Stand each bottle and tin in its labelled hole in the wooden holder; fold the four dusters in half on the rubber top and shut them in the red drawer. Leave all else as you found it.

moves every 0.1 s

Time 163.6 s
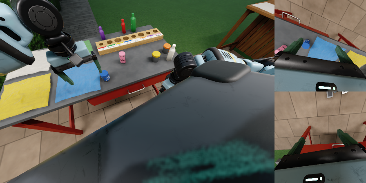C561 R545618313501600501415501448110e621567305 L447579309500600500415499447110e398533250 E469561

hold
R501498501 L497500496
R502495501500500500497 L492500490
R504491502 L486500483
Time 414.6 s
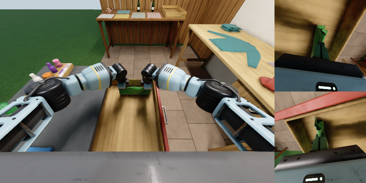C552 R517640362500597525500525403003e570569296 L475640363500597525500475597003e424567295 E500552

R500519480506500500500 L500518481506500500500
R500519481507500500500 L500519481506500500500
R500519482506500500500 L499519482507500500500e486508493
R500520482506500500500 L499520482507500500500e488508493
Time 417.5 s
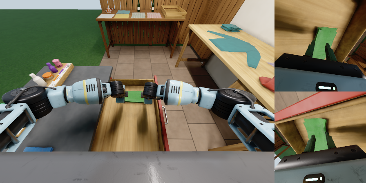C552 R517640344500592539499539408034e586574292 L475640344501592538501462592035e408570290 E500552

R498457493489503500500 L499456495490503501500e495471507
R497457498486504501500 L497456500486504501500
R495457501486504501504 L496455505485504501504
R494457503487504500500 L495456508487504501500
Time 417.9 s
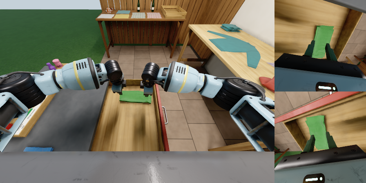C552 R515621343501598520493520402038e584565295 L474621344501598520507480598039e407558293 E500552

R492457505489503500504 L493457511489504501506
R491456506490503501500 L492456513490503501500
R492459506492503501503 L493460512492502501500
R494465506493502500500 L494466510493502501500
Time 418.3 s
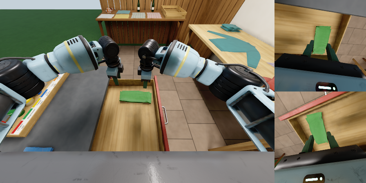C552 R512603345500600506488506401045e577555299 L470602350500600506511494599042e411549295 E500552

R495474504494502500500 L496475508494502500504
R496481503496501500500 L497481506496501500500
R498488502498501500500 L498489503e504490502
R499495501 L499495502
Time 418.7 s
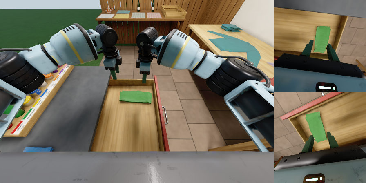C552 R511595346500600501487501401045e572550300 L469595352500600500513499599046e414544297 E500552

hold
hold
hold
B500500502
B499501506
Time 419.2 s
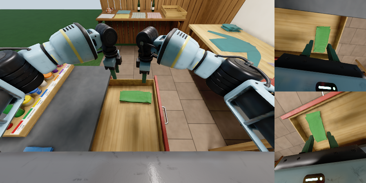C552 R510595346500600501486501401045e572550300 L469595352500600501513499599046e414543297 E500552

B498501512
B498502519
B497503526
B497503533
